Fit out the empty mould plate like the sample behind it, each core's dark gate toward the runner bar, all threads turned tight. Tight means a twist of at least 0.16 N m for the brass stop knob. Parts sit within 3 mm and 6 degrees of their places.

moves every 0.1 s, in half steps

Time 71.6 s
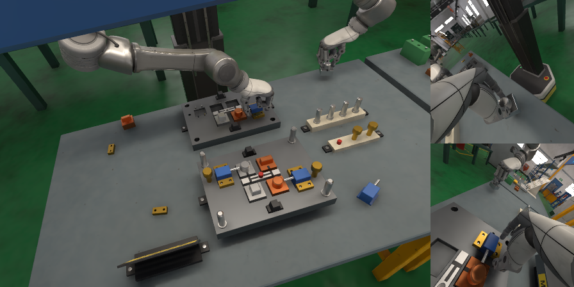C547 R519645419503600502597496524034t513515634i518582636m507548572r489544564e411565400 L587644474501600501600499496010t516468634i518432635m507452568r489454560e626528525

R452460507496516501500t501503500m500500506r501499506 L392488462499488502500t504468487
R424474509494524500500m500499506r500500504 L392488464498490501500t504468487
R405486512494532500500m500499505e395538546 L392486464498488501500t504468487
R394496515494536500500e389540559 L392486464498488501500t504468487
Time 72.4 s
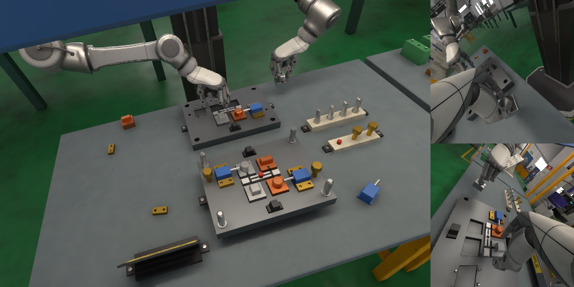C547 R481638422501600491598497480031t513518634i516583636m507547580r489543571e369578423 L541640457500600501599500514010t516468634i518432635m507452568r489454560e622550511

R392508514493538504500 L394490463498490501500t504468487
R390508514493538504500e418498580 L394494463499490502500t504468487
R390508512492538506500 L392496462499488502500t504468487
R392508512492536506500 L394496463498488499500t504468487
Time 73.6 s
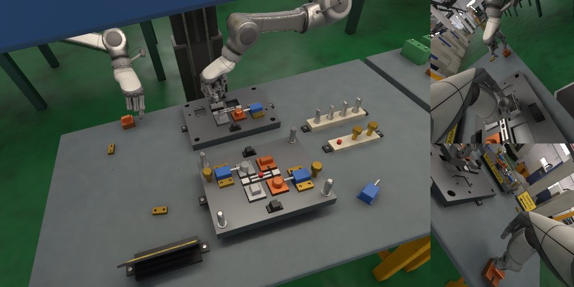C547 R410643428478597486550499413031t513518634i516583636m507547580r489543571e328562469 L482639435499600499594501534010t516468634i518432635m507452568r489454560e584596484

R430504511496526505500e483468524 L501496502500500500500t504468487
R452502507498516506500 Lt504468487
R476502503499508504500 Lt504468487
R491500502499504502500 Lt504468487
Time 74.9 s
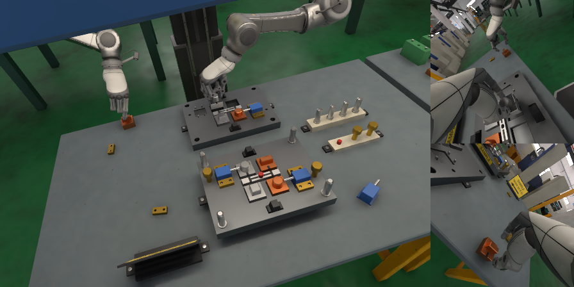C547 R399643430473596489537499407031t513518634i516583636m507547580r489543571e325557473 L483639435499600500594501534010t516468634i518432635m507452568r489454560e584596484

Lt505468487
R501500502t500501500i500497500 Lt505468488
R501508502t501505500i500494500 L502502501t505468488
R504516501502502501500i500494500 L504506499t505468487
R502522501i500494499 L504510501t505468487
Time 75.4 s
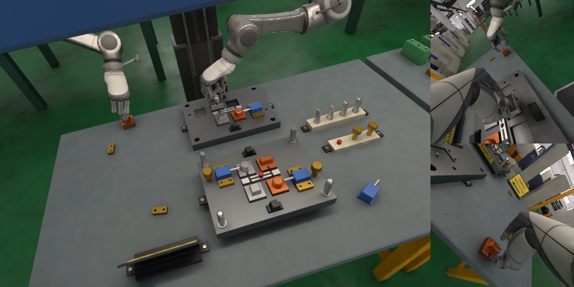C547 R399646430473596490537500407024t514523634i517578636m507547580r489543571e326559473 L483641435499600499594501534010t515468634i518432635m507452568r489454560e584596484

R502524501t501504500i500494499 L502510501t505468487
R501520502i500494500 L499510502t505468487
R501512504t501504500 L501508502t505468487
Rt501504500i500496500 L501508502t505468487
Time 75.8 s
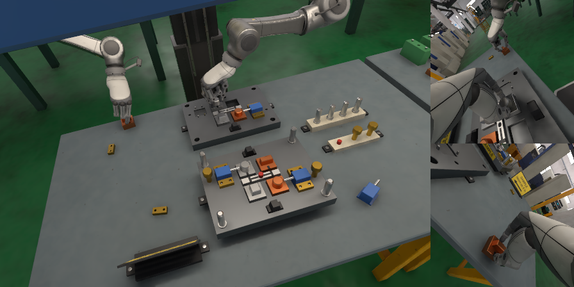C547 R399650430473596490537500407017t515526634i517572636m507547580r489543571e327562474 L483644435499600500594501534010t515468634i518432635m507452568r489454560e584596485

R501500502t501504500i500495500 L501510502t505468487
Rt501504500i500499500 L501512502t505468487
Rt501504500 L501510502t505468487
Rt501504500 Lt505468487
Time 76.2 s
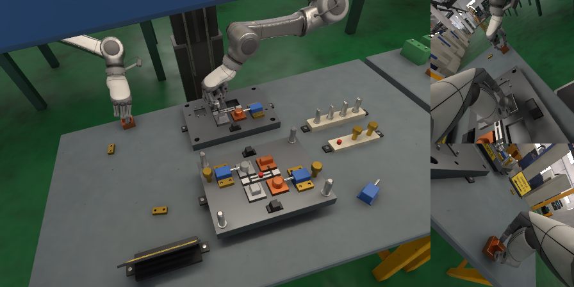C547 R399650429473596490537500407013t515531634i517571636m507547580r489543571e327562474 L483646435499600499594501534010t516468634i517431635m507452568r489454560e583597486

Rt501504500 Lt505468488i505532486
Rt501503500 Lt505468488
Rt499500500i500497499 Lt505468488
Rt501506498i501490497m500500499r500500499 Lt505468488
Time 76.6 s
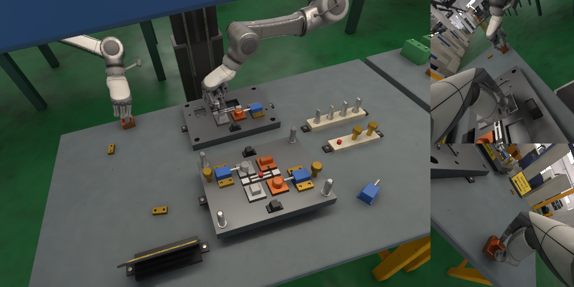C547 R399650430473596490537500407011t516533634i517571636m507547580r489543571e327562474 L483646435499600500594501534010t516468634i517431635m507452568r489454560e583597486

Rm500500498r500500498 Lt505468487
Rt500506498i501491498m500500497r500500497 Lt505468487
Rt500504499r500501498 Lt505468487
Rt500504499i500497500m500500498r500501498 Lt505468488
Rt500505499i500496499m500500498r500501498 Lt504468488
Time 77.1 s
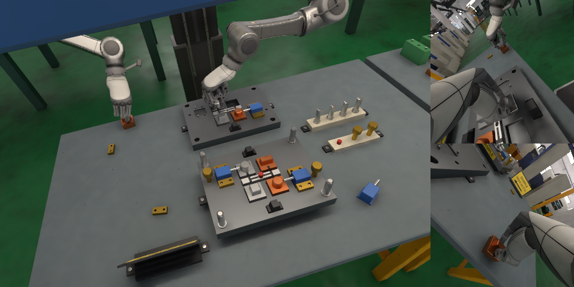C547 R399650430473596490537500407003t516536633i517563634m507547577r489544568e327562474 L483646435499600500594501534010t516468634i516431635m507452568r489454560e583597486

Rt500507498i500494498m500500497r500500497 L501502502t503476492i504525491
Rt500509498i501493498m500500497r500500497 Lt501492498i501509498
Rt500510497i501492497m500500497r500500497 L502500501t500501500i500499500
Rt500511497i501491497m500500497r500501497
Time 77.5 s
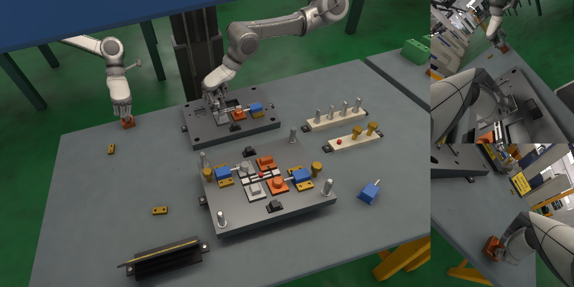C547 R399650430473596490537500407002t516537633i517562634m507548573r489544564e327562474 L483646435499600500594501534013t515470634i516430636m507452568r489454560e583597486

Rt501513496i502490496m500500497r500501497
Rt501513496i502490497m500500497 L501498502t500501500i500499500
R501496502t501513496m500500497r500501498 L501494502t499502500i500498500
R505484504499498502500t500512496m500501497 L501484502t499507500i500493500m500501503r500501503
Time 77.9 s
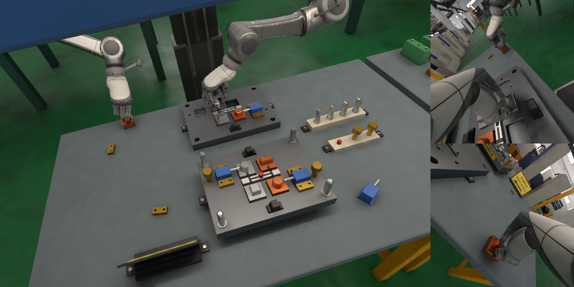C547 R399650430472596490537501407002t517538633i518562634m507548569r489546561e327562474 L483646435499600500594501534015t515471634i516428635m507452568r489454560e583597486

R512472503499492502500t500512496 L502470501500498500500t498509500i500490500m500501506r500502506
R526468503500478500500t501515495i502485494 L509458496500496500500t498509500i500490500m500500506r500502508
R541470508500464500500t501518494i502482493r500501499 L520452487500490500500m500500507r500502507
R557474510500452500500t502519493i503481492e499482468 L536462471500480500500i500498500m500500506r500501505
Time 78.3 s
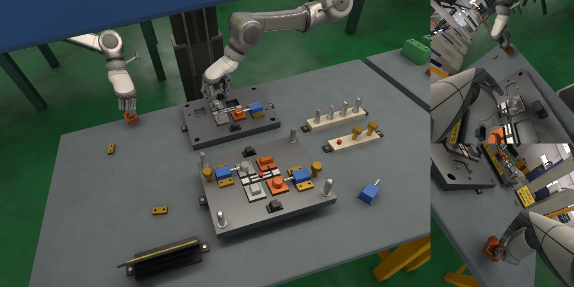C547 R404645430474595486551501414001t517538633i517562634m507549568r489546561e326559472 L485638433499600500592501538029t513480634i516417635m507452575r489456568e585595484

R566480511499442498500t502521492i504479491e502482463 L553474455500472500500m500501505
R568482509501438498500t502522492i504478491m500500501r500499501e506484458 L564482444500466500500r500500502
R568482509501438498500t502523491i503477490e509486455 L567482440500464500500
R570482510501436498500t502525490i502476489e515488448 L570482439500462500500
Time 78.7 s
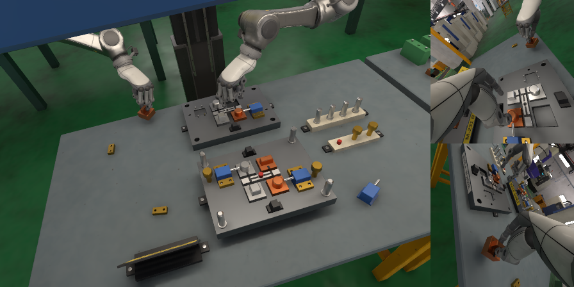C547 R419642432483595475583500444001t517538633i520562635m507549568r489546561e327556463 L498633421499600500581501559030t513481634i516417636m507453579r489457571e590593486

R568484511501436498500t503526490i503474488e519488443 L572484440498462499500
R568482509501436498500t503527488i504474487e524486432 L570484439498462499500m500500501
R570482510501436498500t503528488i505473487e529486421 L570484439498462499500
R570482510502436499500t503529487i505472486 L570484437498462499500
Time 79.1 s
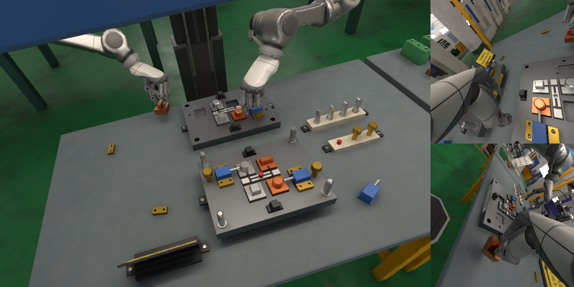C547 R436639433498595470600500495000t517539634i517562635m507549569r489546561e332554449 L515630405499600499557501582030t513481634i516417636m507453580r489457571e592591488

R569482507502436499500t503530486i506471485 L570484437500462500500
R569482507502436499500t503531486i505470484m500500499r500501499 L570482437500462500500
R571482508502436499500t503530486 L570482439499462498500
R571482508502436499500t503530486 L570482439499460498500
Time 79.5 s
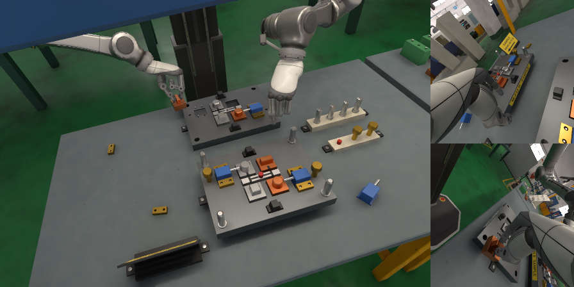C547 R452636435513595473591499542000t517539633i519562635m507549568r489547560e345549427 L530626391499600500531501595030t513481634i516417636m507453580r489457571e592590486

R569482506502438501500t504530486 L570486439498460499500
R569482506502438501500t504530486 L570496439498462499500
R571482506502436501500t504530486 L568508439499462498500
R569484506502436501500t504530486 L568520439499462498500
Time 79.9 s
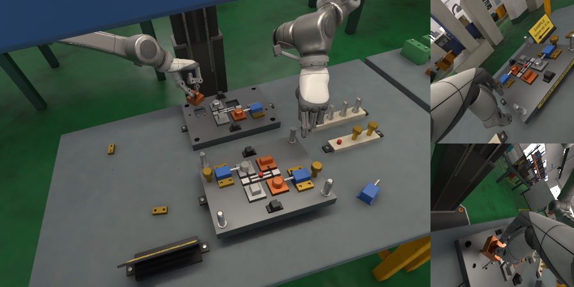C547 R467633436524595483562498579000t517539633i519562635m507549568r489547560e372536402 L545626377499600500502500600030t513481634i516417636m507453580r489457571e589590481

R569484506502436501500t504530486i505470484 L567528440498464499500
R569488506499436502500t504530486 L565532442498464499500e472500467
R570492504499438502500t504530486 L565532442499464498500
R570496504501438502500t504530487e713428504 L563532441499464498500
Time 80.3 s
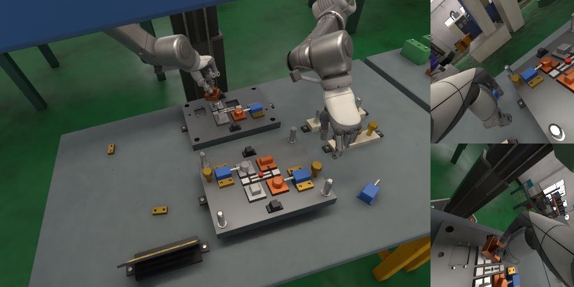C547 R482632438530595496519498598000t517539633i517562635m507549568r489547560e416515390 L560634363499600500475500597030t513481634i516417636m507453580r489457571e583591474

R568500503501438502500t504530487e699450526 L563532439499462498500
R561514505500444500500t504530486e667478536 L563532439499462498500
R551526504500452500500t504530486e631510538 L561530441499464498500
R534526504500466500500t504530486e585524529 L554528445499466498500
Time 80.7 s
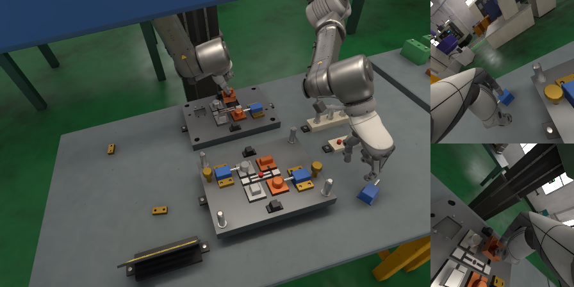C547 R495637439528596508479498598000t517539633i517562635m507549568r489547560e451510397 L575641350499600500449499586030t513481634i516417636m507453580r489457571e574588463

R520518504500480500500t503530486e547522518 L548524449499470498500
R506508502t503530486e521514508 L533516464499478498500
R499500502498498499500t503530486e506506502 L521508479499486498500
R497496503t503530486e502502501 Le481490480
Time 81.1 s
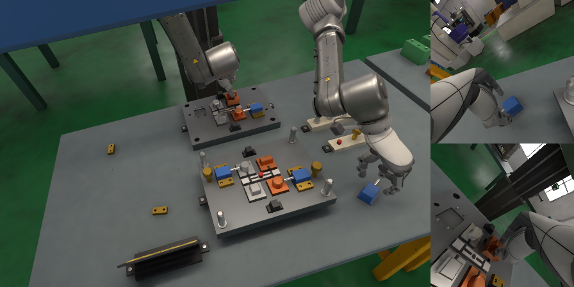C547 R497639439527596510473498596000t517539633i517562635m507549568r489547560e458513399 L583645343499600500437499578030t513481634i516417636m507453580r489457571e567582452

Rt503530486e500504500 L498496499
Rt503530486
Rt503530486
Rt503530486
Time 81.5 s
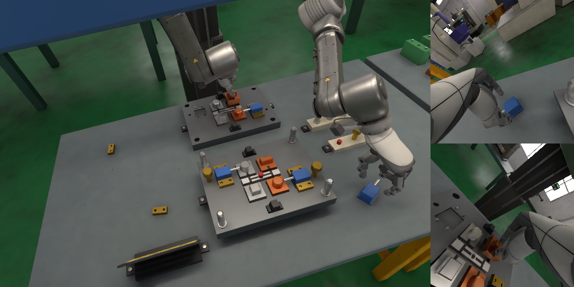C547 R497639439527596510473498596000t517539633i517562635m507549568r489547560e457513399 L583645343499600500437500578030t513481634i516417636m507453580r489457571e566582452

Rt503530486
R496496501t503530486
R494496500t503530486 L495496503
Rt503530486
Rt503530486 L495496503
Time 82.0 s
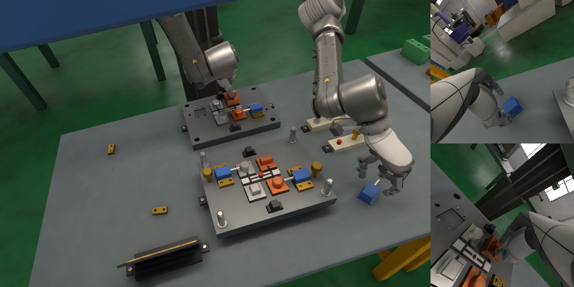C547 R497639439527596510473498596000t517539633i517562635m507549568r489547560e457513399 L582645343500600500437500578030t513481634i516417636m507453580r489457571e566582452

Rt503530487
Rt503530487
Rt503530487 L498500501498496499500t500497500i500503500
R501500502t503530487 L498508499500490500500t501495500i500505500
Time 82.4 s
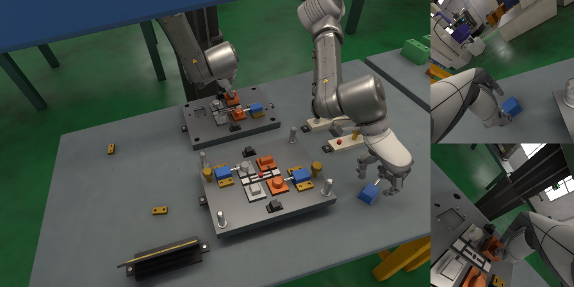C547 R497639439527596510473498596000t517539634i517562635m507549568r489547560e457513399 L582646342500600499435500576028t513480634i516419636m507453580r489457571e565583452

R501506502499500502500t503530486 L498518499501486498500t501495500i500505500
R499510502t503530486e497520497 L496526499501488498500t501496500i500505500
R499510502500502500500t503530486 L498526501t501496500i500505500e469494477
R498510501t503530487 L498516501500498500500t501496500i500505500
